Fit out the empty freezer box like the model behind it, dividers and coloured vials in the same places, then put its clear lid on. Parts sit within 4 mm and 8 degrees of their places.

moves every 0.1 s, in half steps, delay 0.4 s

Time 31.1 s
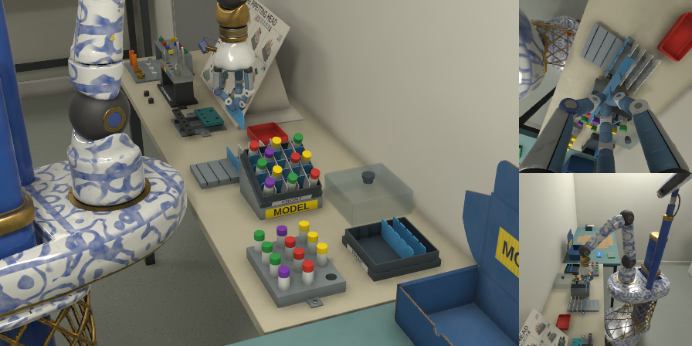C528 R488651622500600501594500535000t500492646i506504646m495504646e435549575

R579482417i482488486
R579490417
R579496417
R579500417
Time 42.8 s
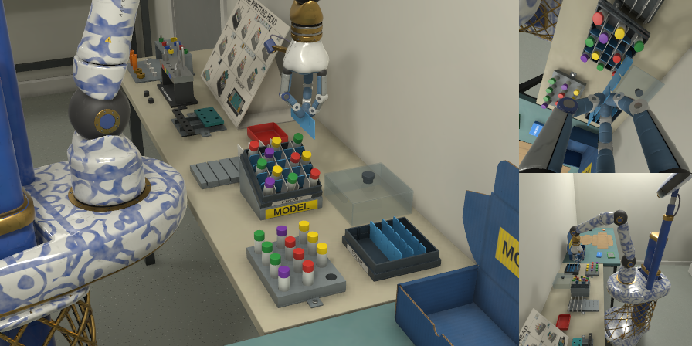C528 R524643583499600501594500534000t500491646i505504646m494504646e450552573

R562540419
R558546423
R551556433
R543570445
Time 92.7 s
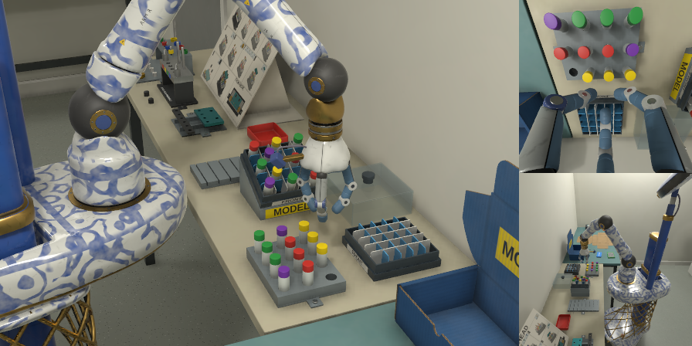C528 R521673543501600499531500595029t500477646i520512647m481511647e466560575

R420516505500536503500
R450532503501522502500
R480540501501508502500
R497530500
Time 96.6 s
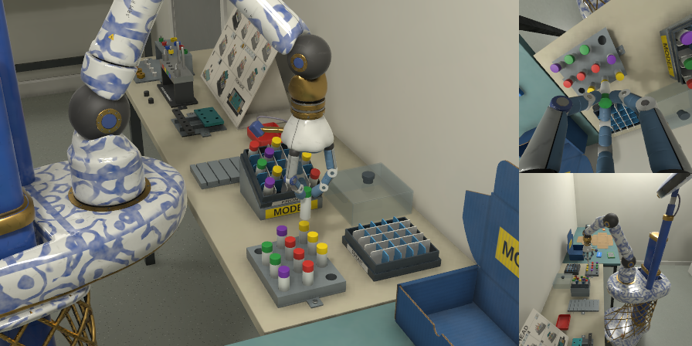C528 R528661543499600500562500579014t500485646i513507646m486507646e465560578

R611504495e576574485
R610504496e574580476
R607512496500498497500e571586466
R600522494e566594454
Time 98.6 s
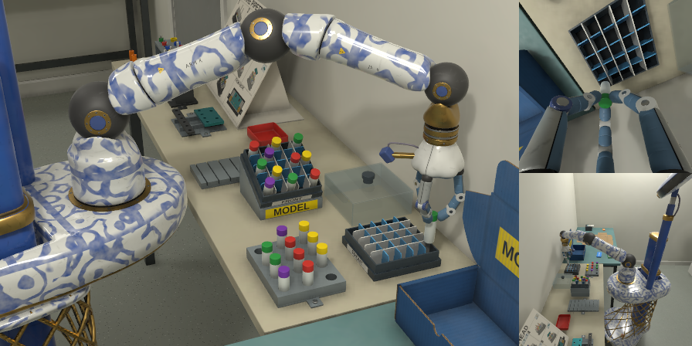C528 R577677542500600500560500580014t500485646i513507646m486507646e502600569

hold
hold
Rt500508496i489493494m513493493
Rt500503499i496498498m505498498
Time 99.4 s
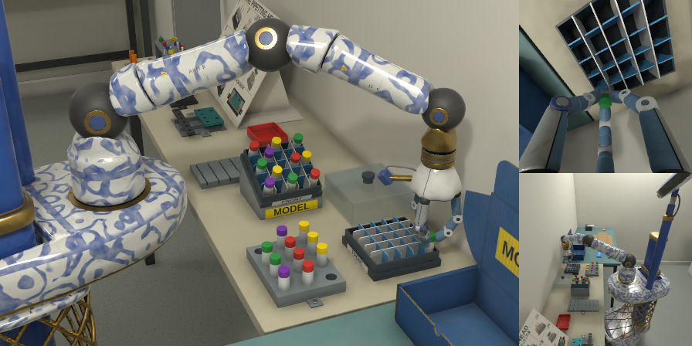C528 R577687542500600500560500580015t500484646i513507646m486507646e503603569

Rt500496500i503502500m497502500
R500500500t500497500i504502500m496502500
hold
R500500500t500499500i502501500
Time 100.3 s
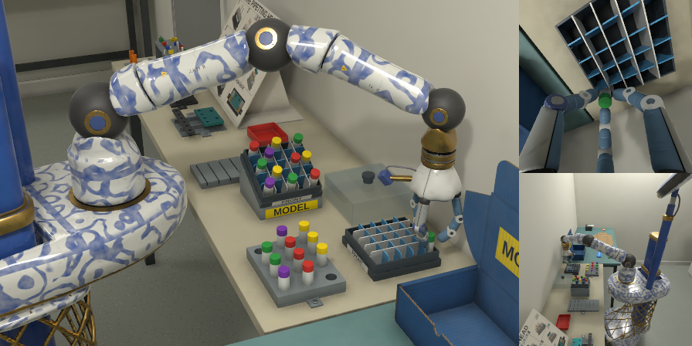C528 R577687542500600500560500580027t500478646i519511647m480510647e503603569

R405478465500476500500
R397490462501472502500
R395496460500470503500
R394498461500470503500
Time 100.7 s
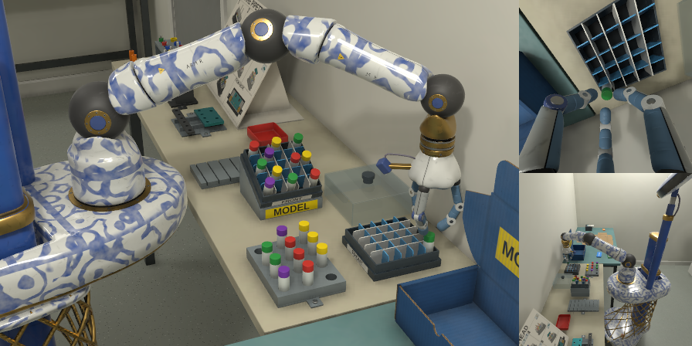C528 R572678539501600500557500582028t500478646i519511647m481511647e498592572

R394500461500472503500
R395500460500472503500e452450483
R395500460500472503500e453456482
R400504462500472503500e455462478
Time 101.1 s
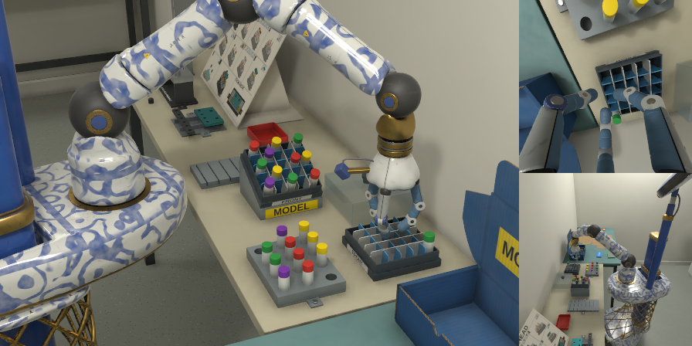C528 R551676531501600500539499592028t500478646i519511647m481511647e487576570

R422524469500478503500e475480477
R448542479498486501500e499500480
R474548491
R490540498
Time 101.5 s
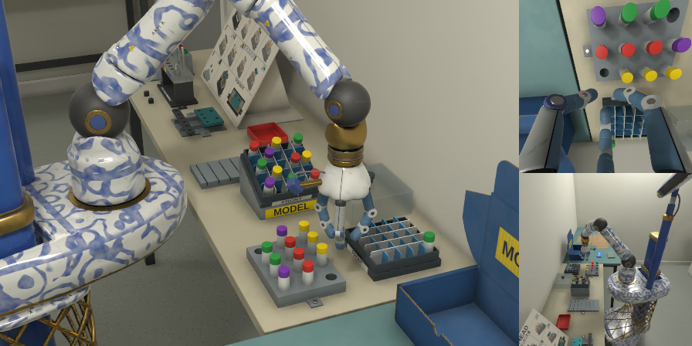C528 R526676522501600500517500599028t500478646i519511647m481511647e476566565

R500524500
hold
hold
hold
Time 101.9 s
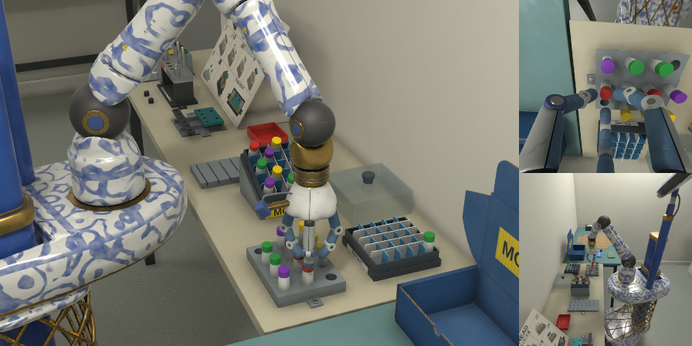C528 R519684519500600500511500599028t500478646i519511647m481511647e478567562

Rt500504501i496498500m505497500
hold
Rt500505500i496497500m505497500
Rt500506500i495497500m505497500
Rt500506500i495497500m505497500
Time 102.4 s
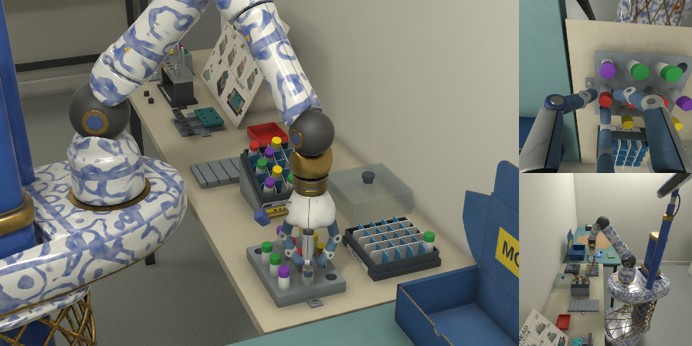C528 R519686519500600500511500599026t500479646i518511647m481511647e478568562

Rt500502499i498499499m502499499
Rt500506496i492495495m508496495
Rt500511494i486491492m514492492
Rt500514493i483490490m517490490
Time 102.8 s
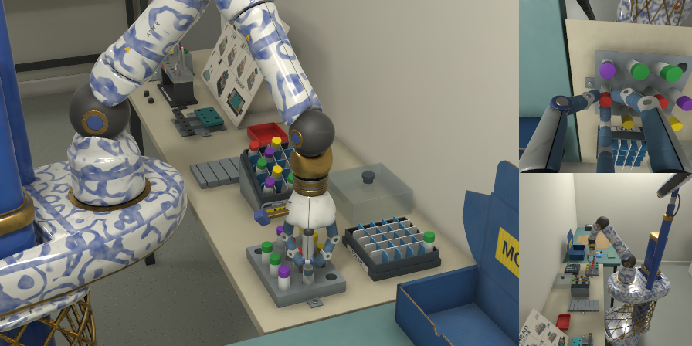C528 R519686519500600499511500599017t500484647i515509647m486508647e478567562

hold
R500488500
R500466500t500509496i488493494m511494494
R504444505
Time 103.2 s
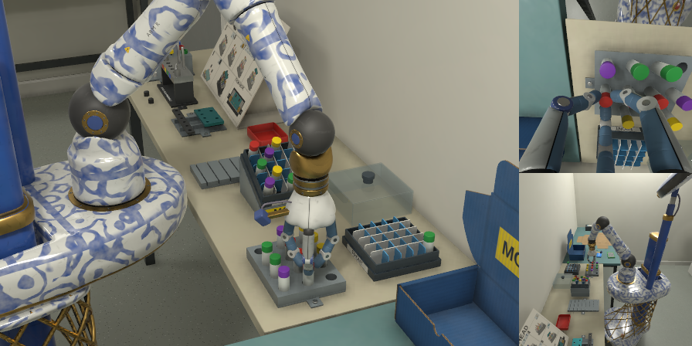C528 R519686519500600500511500599015t500485647i514508647m487507646e478568562

R514430514
R533430530t500510495i487492492m511493493
R551442548t500511494i486491491m513492492
R566456559t500512494i484490491m515491491
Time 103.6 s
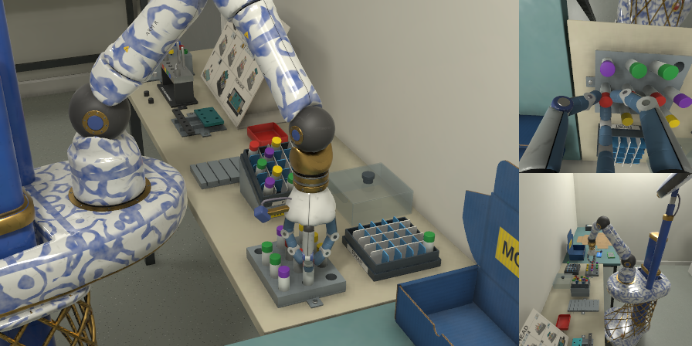C528 R519682519500600499511501599015t500485647i514508647m488508646e475565563

R572464567t500513494i484490491e518514534
R574474569e524520535
R576484572502502499500e529526531
R578494570e533532527
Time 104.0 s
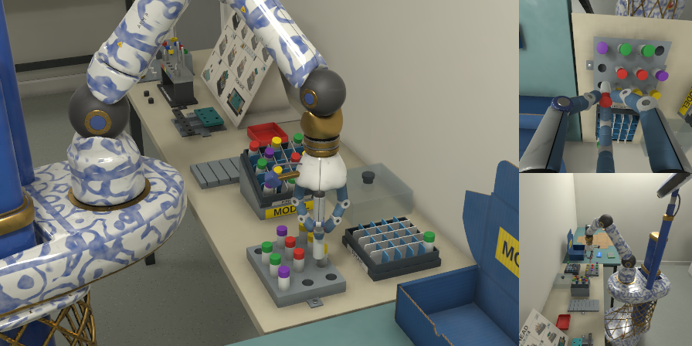C528 R529667528500600499511501599014t500485646i514508646m487507646e472563568

R578498570e538536526
R576500572
R576500572
R574504569
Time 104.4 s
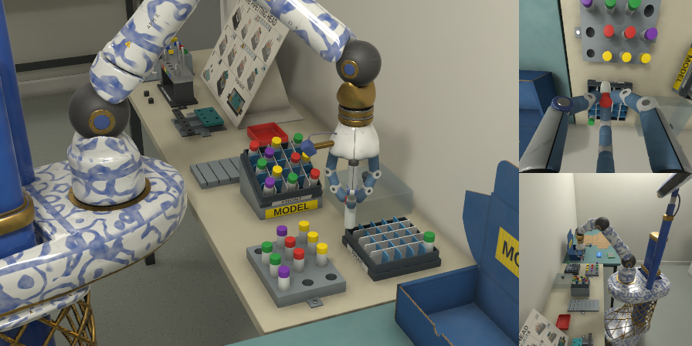C528 R543663541500600500512500599014t500485646i514508646m488507646e478568575

R572510567
R557520552
R529532525
R508532506
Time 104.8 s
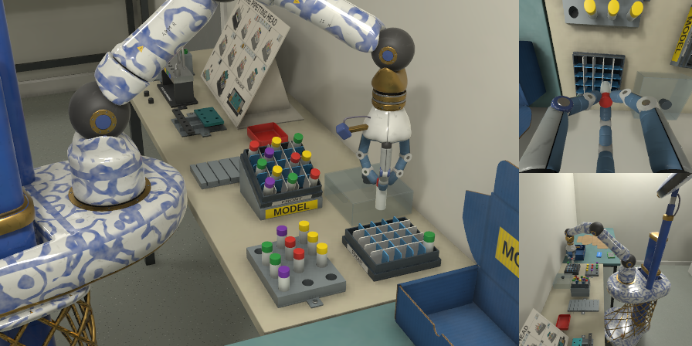C528 R559663557500600500512500599014t500485646i514508646m488507646e486577580

hold
hold
hold
hold
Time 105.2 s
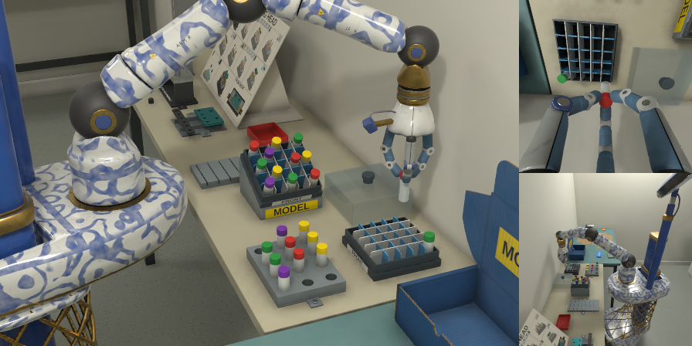C528 R569668565500600500512500599014t500485646i514508646m488507646e492585582

R500518500500502503500
R501534502498502504500
R501540502498500504500
R501536502e511522509
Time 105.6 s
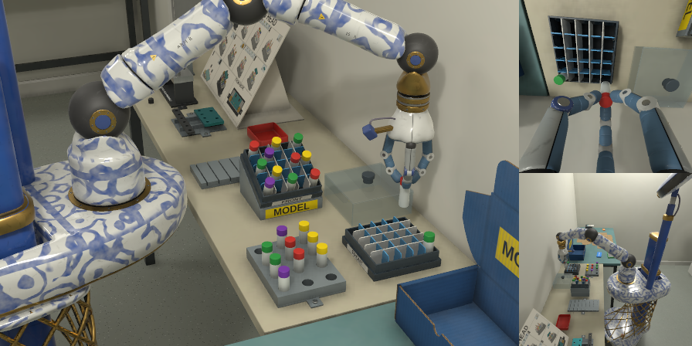C528 R569670565500600500512500599014t500485646i514508646m488507646e492585581

R500544500
R500548500
R499542498
R499530498
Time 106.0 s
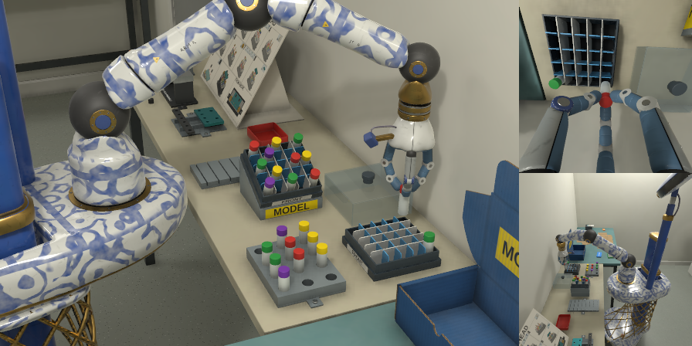C528 R569676566498600499513501599014t500485646i514508646m488507646e495589582

R498518501
hold
hold
hold
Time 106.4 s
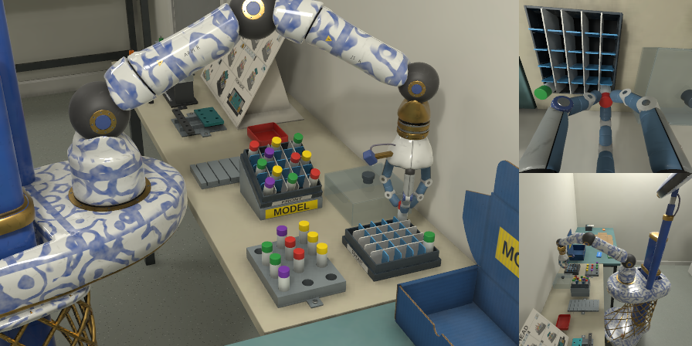C528 R569685566498600500512501599014t500485646i514508646m488507646e497593583

Rt500507497i492495496m508495496
Rt500499500i499500500m501500500
Ri501500500m499500500
Rt500499500i501501500m499501500
Rt500499500i502501500m498501500
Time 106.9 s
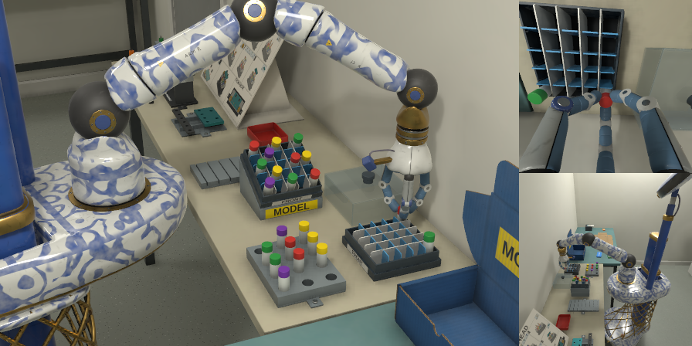C528 R569686566498600500512501599017t500483647i515509647m487508647e497593583

Rt500498500m498501500
Rt500495500i504502500m495503500
hold
Ri502501500
hold
R500484500
R500458500
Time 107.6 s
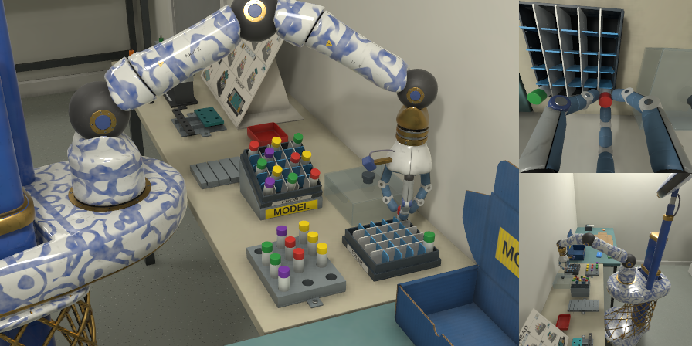C528 R569687566498600500512501599025t500479647i518510647m483510647e497593583

R481446484
R448456460
R423472440
R409486430502500499500e450432484
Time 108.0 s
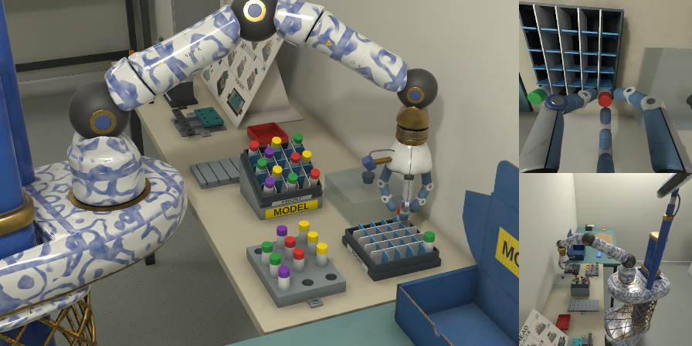C528 R569684566498600500512501599028t500477647i519511647m481511647e496591583

R408494428
R407498430500500500500
R407500430
R407500430
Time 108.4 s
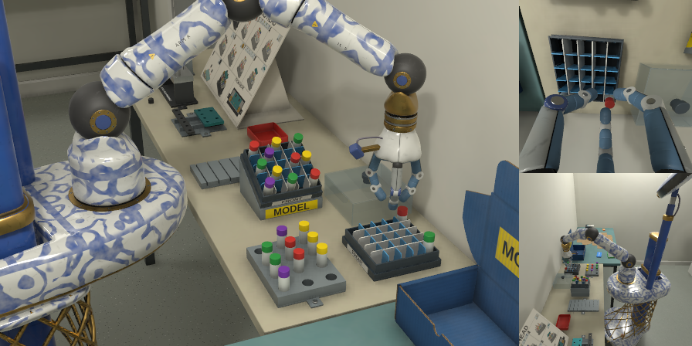C528 R557676557499600500512500599029t500477647i519511647m481511647e487578580

R417512436500500500500
R439532452
R464546473e512508490
R485546489
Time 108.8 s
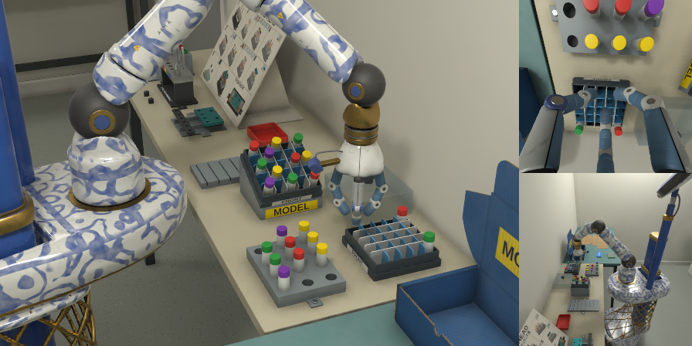C528 R538676542500600500512500599029t500477647i519511647m481511647e477567573

R496534498
R499516498
hold
hold
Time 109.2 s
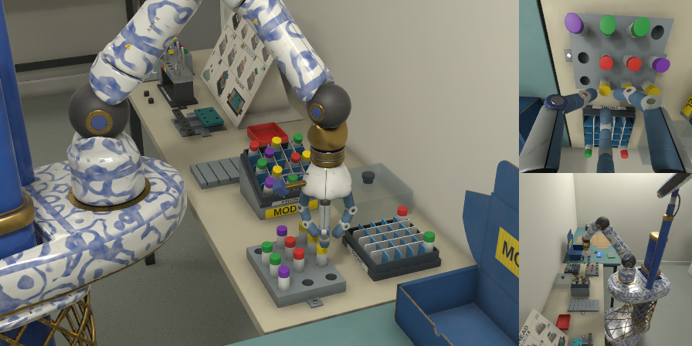C528 R527684533500600500512500599029t500477647i519511647m481511647e478567570

Rt500503500i497498500m503498500
Rt500506500i495497500m505497500
Ri495497500
Rt500506500i495497500m505497500
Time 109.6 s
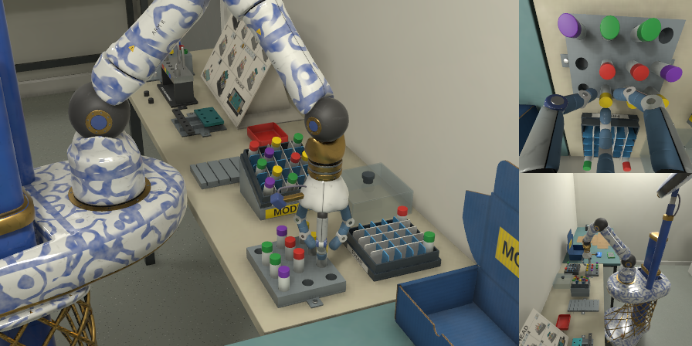C528 R526687533500600500512500599028t500478647i519511647m481511647e479568569

Rt500506500i495497500m505497500
Rt500502499i497499499m502499499
Rt500506497i491495495m507496496
Rt500511494i485491491m513492492
R500496500t500514493i483489489m517490490
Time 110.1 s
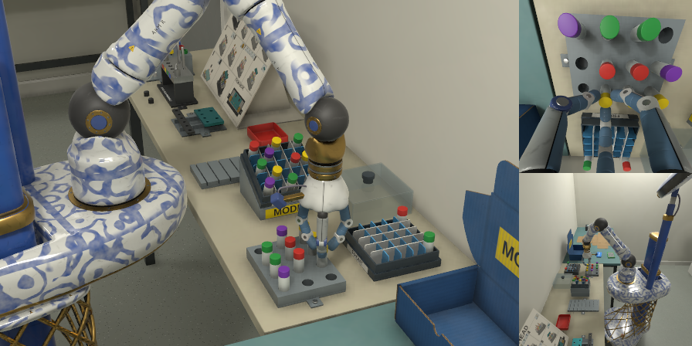C528 R526686533500600500512500599017t500484647i515508648m485509647e479568569

R500474500
R504450502
R516430507i484490490
R534422516
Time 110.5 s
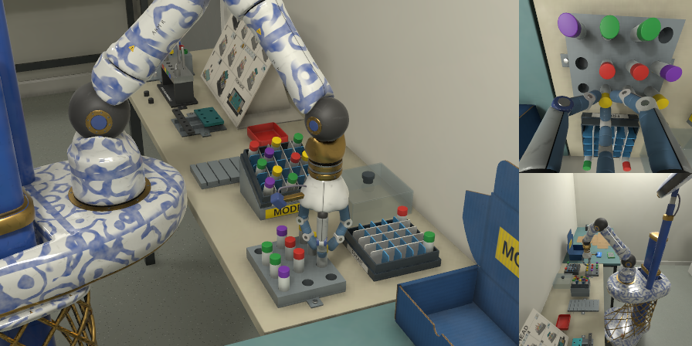C528 R526686533500600500512500599014t500485647i513508647m487508647e479568569

R559426526
R578440534
R595460541500498500500e539534522
R603476544
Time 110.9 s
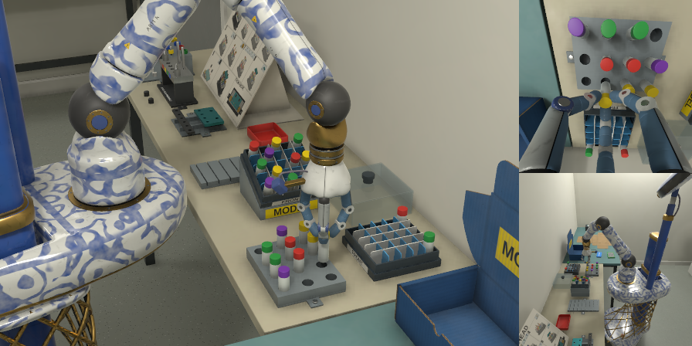C528 R529675534500600500512500599014t500485647i513508647m487508646e473564571

R605490547
R604500546
R601506543
R596512542500498497500
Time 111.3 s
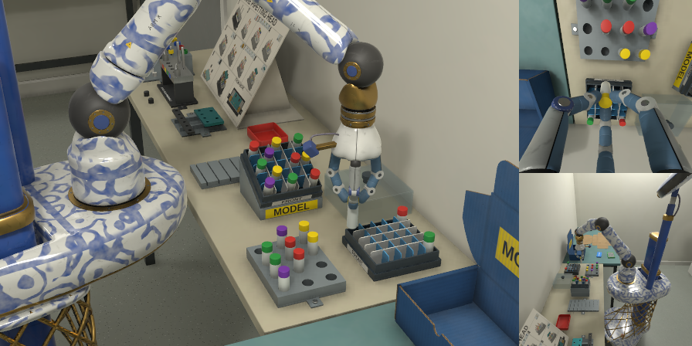C528 R545664541500600500512500599014t500485647i513508647m487508646e480570575

R562528526
R527540511
R507530502502500499500
hold
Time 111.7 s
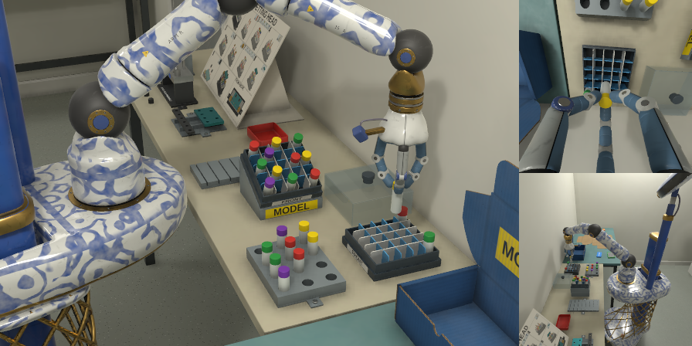C528 R567663551499600500511500599014t500485647i513508647m487508646e493585575

hold
hold
R500518500497500500500
R500534500
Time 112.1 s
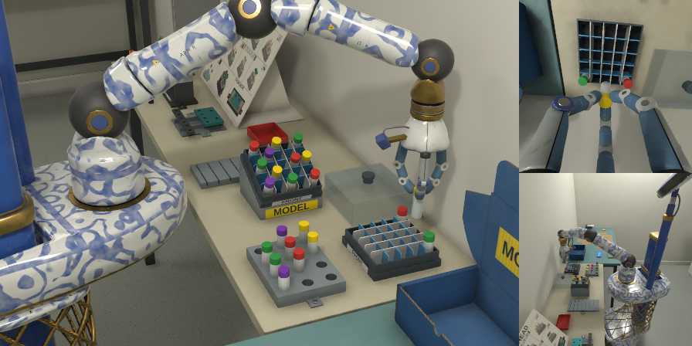C528 R573669553500600500511500599014t500485647i513508647m487508646e496589574

R501540502498500501500
R500538500
R498544501e509520511
R497548500
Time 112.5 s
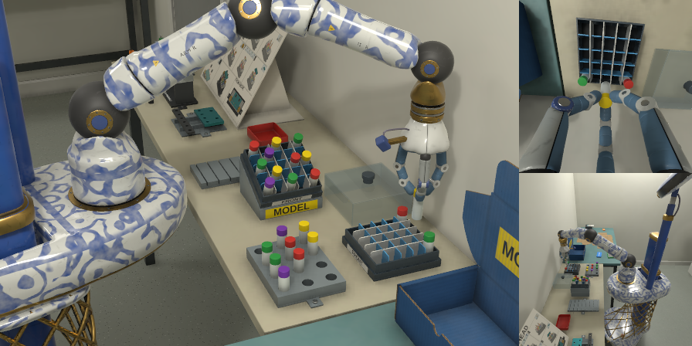C528 R573673553500600499511501599014t500485647i513508647m487508646e497591575

R500542500
R500532497
R500518500
hold
